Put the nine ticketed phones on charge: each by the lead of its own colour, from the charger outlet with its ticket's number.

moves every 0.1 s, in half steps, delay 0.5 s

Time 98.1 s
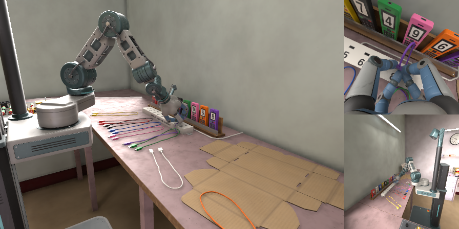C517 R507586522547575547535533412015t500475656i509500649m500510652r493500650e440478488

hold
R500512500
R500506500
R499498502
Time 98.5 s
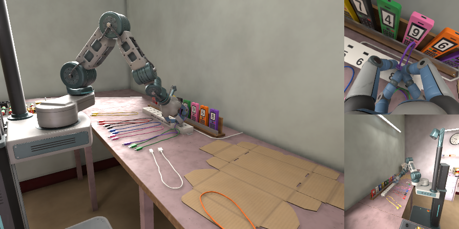C517 R507587522547574548535533413016t500475657i509500649m500510652r493500650e441479487

R501494504
R503494505
R501500504t500533480i473500479m500467472r529500475
R501510502t500528484i478500485m500473479r523500482
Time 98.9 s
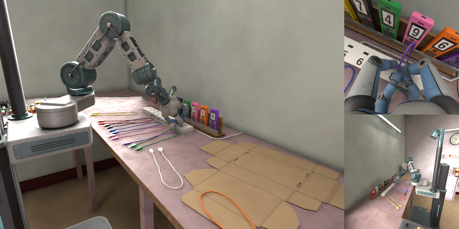C517 R507587522547574548536534413015t500475656i509500649m500510652r493500650e441479487

R500514500t500527485i479500486m500474480r522500483
R500514500t500529483i477500484m500472477r524500480
R500514500t500532480i473500479m500468472r528500475
Rt500535477i469500475m500464467r532500471
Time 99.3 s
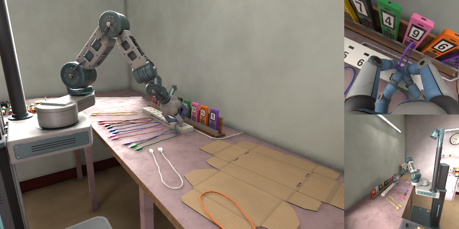C517 R508586522547575547535533412015t500475656i509500649m500510652r493500650e440478488

Rt500537475i468500472m500463464r533500468
hold
hold
R500508500
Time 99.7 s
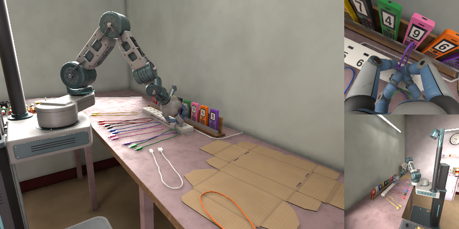C517 R508587522547574548535533413016t500475657i509500649m500510652r493500650e441479488

R500502500
R500492500
R500480500
R495468496t500535477i470500475m500465467r531500471
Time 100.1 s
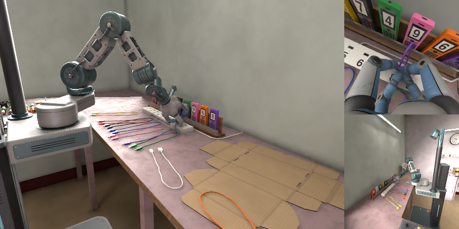C517 R508587522547574548535534413015t500475656i509500649m500510652r493500650e441479488

R488462492498500501500t500530482i475500482m500470475r526500478
R477464485494502505500t500527485i479500486m500474480r522500483
R468470480489504509500
R459480475481506515500
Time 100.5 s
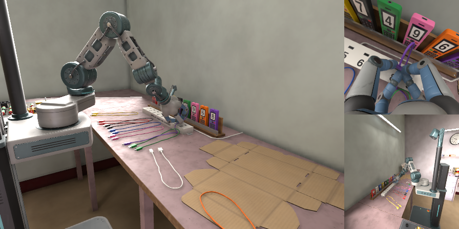C517 R508586522547575547535533413015t500475656i509500649m500510652r493500650e440478488

R456488474475508522500t500531482i475500482m500469475r526500478
R452494473472510525500t500534479i471500477m500466470r530500473
R452496471471512527500t500537475i468500472m500462464r534500468
R452496471471510527500
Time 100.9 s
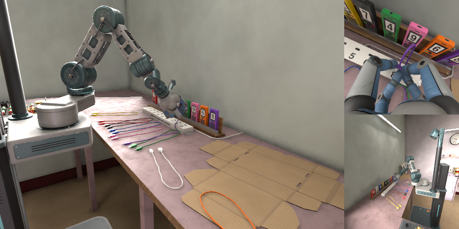C517 R505579521546576545534532412016t500475657i509500649m500510652r493500650e433473489

R454498472471510527500
R454498473471510527500r533500468
R456498474469508528500
R454500473470508529500
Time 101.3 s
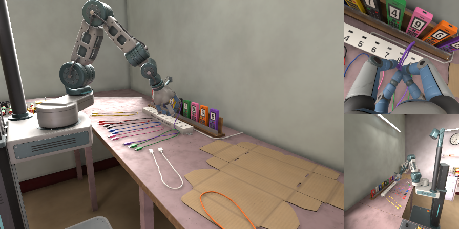C517 R495576515537588530526521406016t500475657i509500649m500510652r493500650e422467494

R456502474470508529500
R456506474470508529500
R456512474470508529500
R458518473471508527500
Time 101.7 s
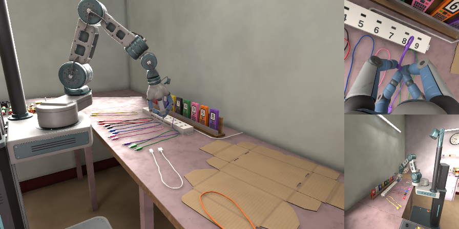C517 R485576508521597509516505401015t500475656i509500649m500510652r494500650e417466498

R458520473472506529500
R458520475472506529500
R458522475472506529500
R458522475472506529500
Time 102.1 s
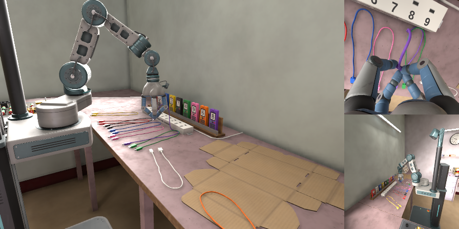C517 R475576502501599487511487401015t500475656i509500649m500510652r494500650e419467502

R458522473472506529500t500535477i470500475m500465467r531500471
R458522473475506528500t500530482i475500482m500470475r526500478e549548531
R459524475475504528500t500527485i479500486m500474480r522500483
R463524478478504525500
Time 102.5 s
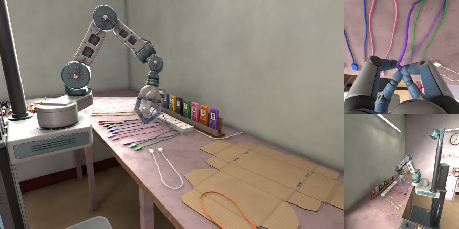C517 R465580496479593468511470405015t500475656i509500649m500510652r494500650e427471508

R474524484483502520500
R484522489490502512500
R491522495494500505500
R496522499
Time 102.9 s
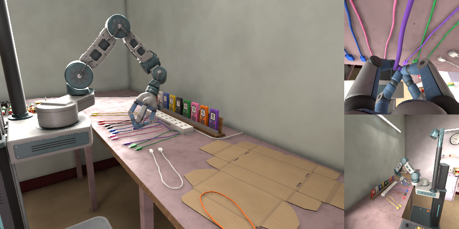C517 R455584490459578453514455412016t500475657i509500649m500510652r493500650e438480514

R500522500
R501516498
R501510498
Rt500529484i477500484m500471477r524500481
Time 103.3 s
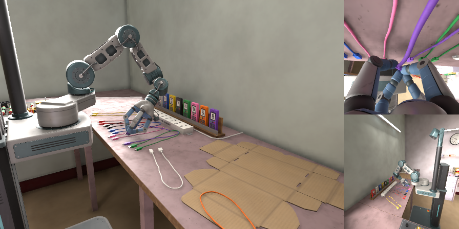C517 R449589486448565445520446418016t500475657i509500649m500510653r493500650e446489519

Rt500532480i473500479m500467472r528500476
Rt500535477i469500474m500464466r532500470
Rt500536475i468500472m500462464r533500468
R502504501500500500500t500529483i474500480m500470474r527500477
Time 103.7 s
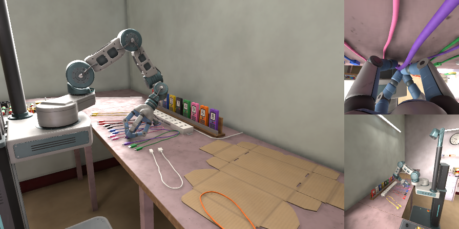C517 R449593485448564444520445419016t500475657i509500649m500510653r493500650e448492520

Rt500510496i491500495m500489493r510500494
Rt500499500i501500500m500501500r499500500
Rt500497500i503500500m500503500r497500500
Ri502500500
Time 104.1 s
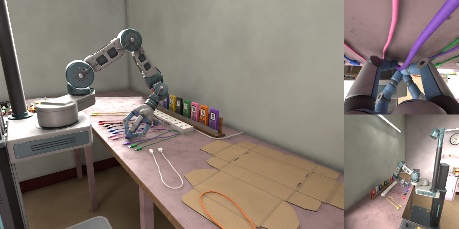C517 R449593486447564444520446418015t500475656i509500649m500510652r494500650e448492519

hold
hold
Rt500497501i497500499
hold
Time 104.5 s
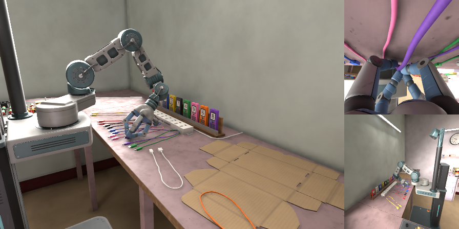C517 R449593485447564444520446418018t500474657i510500649m500512653r493500651e448492519

Rt500496501i496500498
Ri495500498
Rt500496502
Rt500495502i495500498
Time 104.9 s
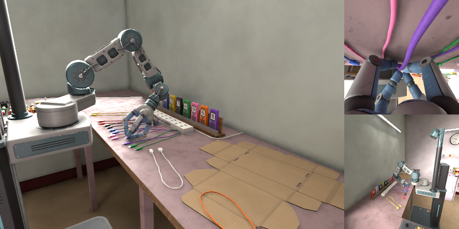C517 R449593485447564444520446419021t500474656i515500650m500514653r490500650e448492519

R500498500504500495500i495500497
R500490500509500492500
R498478499514500488500i495500497
R497468497515500486500t500498501
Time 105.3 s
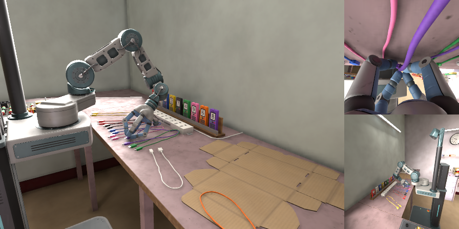C517 R449593485447564444520446419021t500474655i514500650m500514653r490500650e448492519

R495470496512500487500t500500501
R496480499509500490500t500501500i501500501
R500490500506500495500t500503499i503500502
Rt500503498
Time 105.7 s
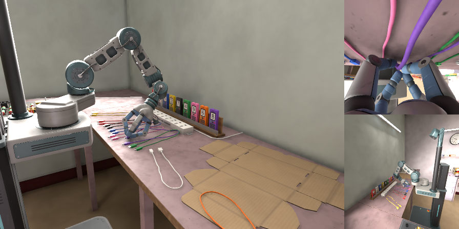C517 R449592485449567446519448417025t500470657i511500649m500514653r490500650e446489518

Rt500503498
Rt500503499
Rt500503499
Rt500504499
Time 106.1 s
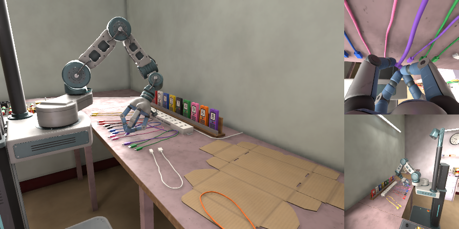C517 R448587485456576453514454412027t500468658i509500648m500514653r490500650e437480513

hold
hold
R502504501498500501500t500504499
R503510503494500505500
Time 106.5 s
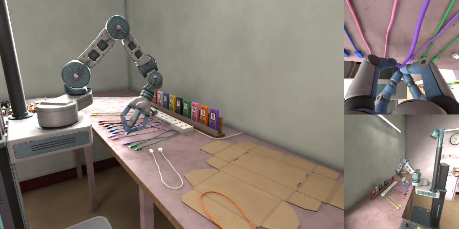C517 R448586485456577453514455412025t500470657i512500649m500514653r490500650e437479512

R507518506491500510500
R510524509488500511500
R510526509488500511500t500504498
R508522509488500511500
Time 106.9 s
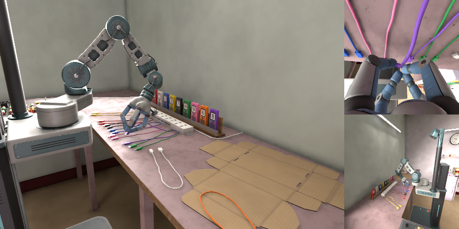C517 R448586485456577453514455412024t500471657i512500649m500514653r490500650e437479512

R505516506491500508500
R503510503
R502506501499500502500t500504499
hold
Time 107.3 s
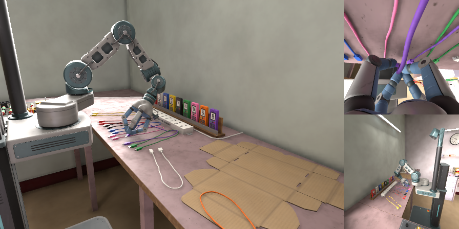C517 R449590486452571449517450415024t500471657i512500649m500514653r490500650e443485516

hold
Rt500502499
Ri498500499
Rt500498500i506500502m500509501r489500503
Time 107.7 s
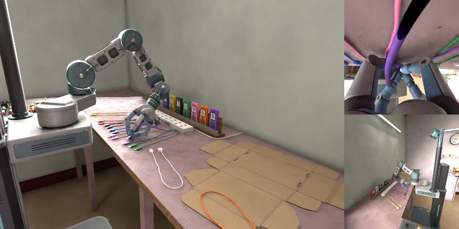C517 R450593487447565445520446418022t500473656i513500650m500514653r490500650e449492520

Rt500496501i513500506m500512503r485500505
Rt500494502i518500508m500513504r484500506
Rt500493502i518500507m500509503r488500504
Rt500492503i511500504m500506502r492500503
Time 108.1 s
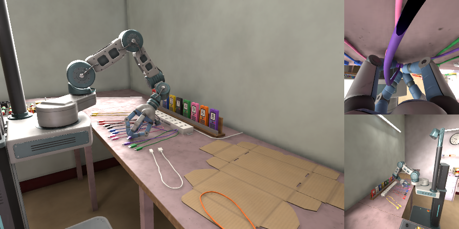C517 R450593488447564445520446418022t500473656i513500650m500514653r490500650e449493520

Rt500491503i508500503
Rt500490503i508500503
Rt500489503i509500503
Rt500488503i510500503m500501500r499500500
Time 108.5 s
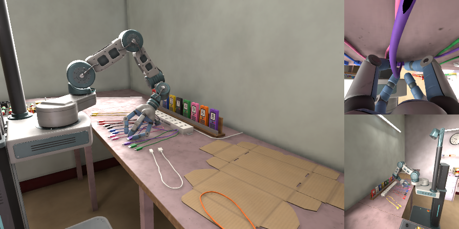C517 R450593487447564445520446418032t500473655i524500655m500524655r478500655e449493520

Rt500487503
Rt500486503i511500503
R500504500501498496500t500485504
R500498500506498493500t500490504i509500503
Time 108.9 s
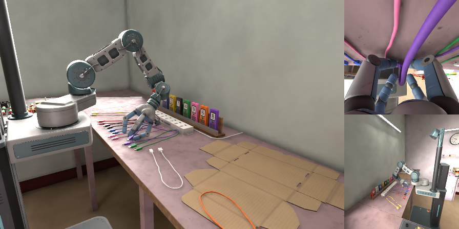C517 R450593487447564445520446418038t500472656i527500656m500529657r471500657e449492520

R498488499512500487500t500500501i496500499m500493498r508500498
R497476497520500481500t500509496i483500493m500483493r517500493
R497464497526500476500t500503499i498500499m500501500r499500500
R499458498526500475500m500506502
